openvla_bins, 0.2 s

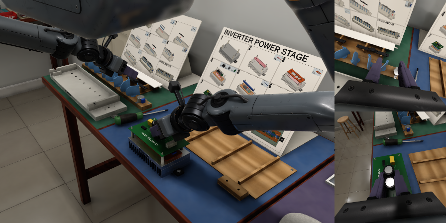R -23 51 910, -46 23 86, 80 -31 52, 24. L -137 -141 1168, 54 27 80, 72 35 -60, 42. Base. Camera 601, -1 -86 -51

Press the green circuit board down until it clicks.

127 119 123 128 128 128 1 128 128 128 128 128 128 115 128 128 128
